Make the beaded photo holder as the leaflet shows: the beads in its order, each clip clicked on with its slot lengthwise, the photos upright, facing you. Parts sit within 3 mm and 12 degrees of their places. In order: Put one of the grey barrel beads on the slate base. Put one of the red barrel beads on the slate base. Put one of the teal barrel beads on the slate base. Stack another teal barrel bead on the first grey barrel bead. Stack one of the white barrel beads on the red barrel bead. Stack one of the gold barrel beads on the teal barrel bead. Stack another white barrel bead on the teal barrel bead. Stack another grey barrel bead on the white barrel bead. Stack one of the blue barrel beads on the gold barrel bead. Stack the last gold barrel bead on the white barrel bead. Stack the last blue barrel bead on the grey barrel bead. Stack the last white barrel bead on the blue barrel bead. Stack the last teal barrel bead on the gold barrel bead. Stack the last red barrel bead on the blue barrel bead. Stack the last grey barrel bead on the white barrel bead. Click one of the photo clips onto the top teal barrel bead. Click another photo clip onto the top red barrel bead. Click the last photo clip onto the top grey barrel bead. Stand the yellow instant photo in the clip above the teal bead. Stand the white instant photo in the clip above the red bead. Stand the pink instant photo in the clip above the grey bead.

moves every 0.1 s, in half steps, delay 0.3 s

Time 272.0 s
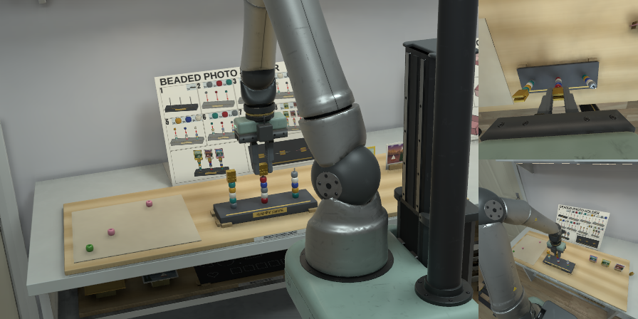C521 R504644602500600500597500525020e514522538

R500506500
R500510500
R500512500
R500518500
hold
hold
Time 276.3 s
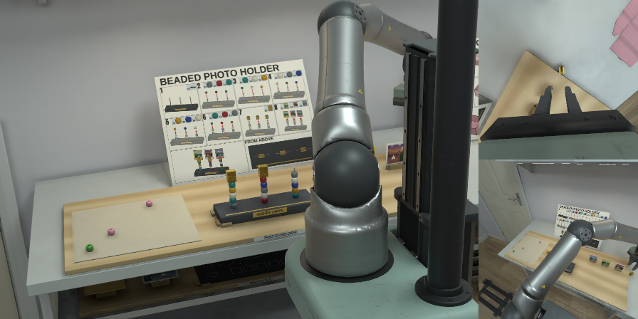C521 R608651660499600499581500441027e552566595

R502518502
hold
hold
hold
R500508500500498500500
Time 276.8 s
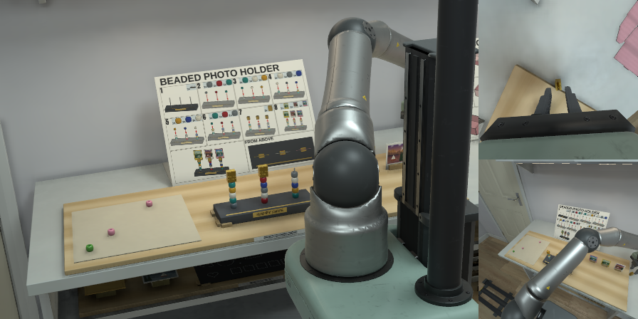C521 R611659662500600500579500439027e555571598

R500518500500496500500
R500530500
R500536500500500500492
R500532500
R500520500
hold
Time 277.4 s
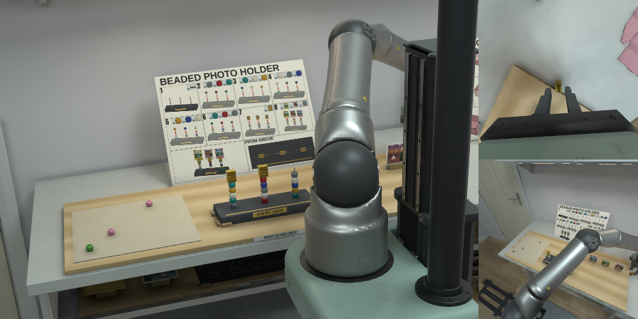C521 R611664662500600500580500440027e555574599

R500502500
R500500500500500500481
hold
hold
hold
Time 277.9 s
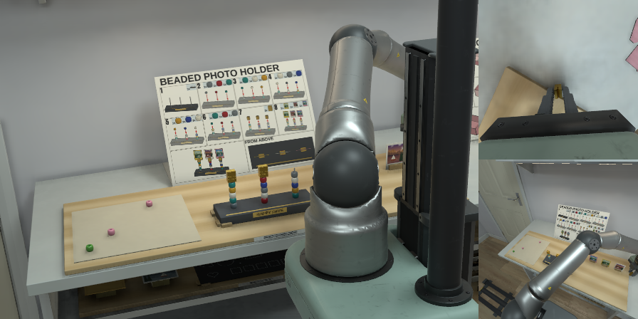C521 R611668662500600500580500440013e555575599

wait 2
R500488500
R500470500
R495444497
R487424491500502500500
R473412482500506500500
R459414473500510500500
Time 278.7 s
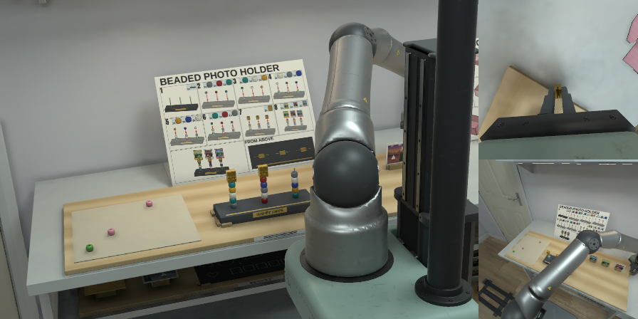C521 R611663662500600500580500440013e555571598

R439434461498512500500
R428454453498516502500
R419472449498518502500
R415482446500520500500e428446455
R411486445500520500500
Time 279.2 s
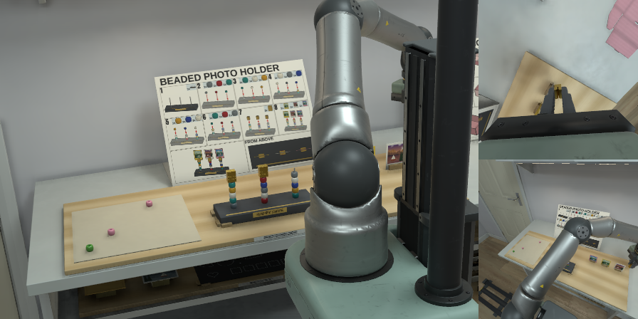C521 R599643655500600501575500434013e542553588

R411488445498518500500
R414490443498518500500
R413490445498520500500
R414490443500520502500
R411492445500520502500
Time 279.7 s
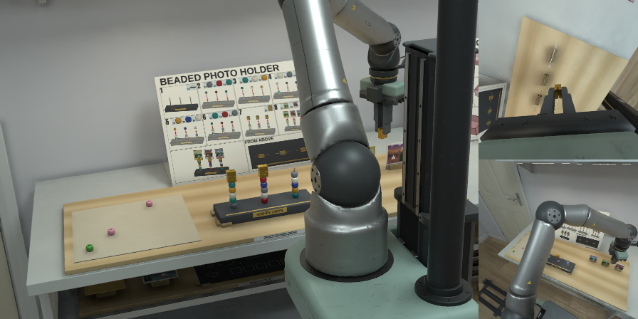C521 R576638640500600501562500421013e524539574

R411492445498518500500
R411494445498518500500
R413496445500520500500
R416496444500520500500
R415498446498518502500
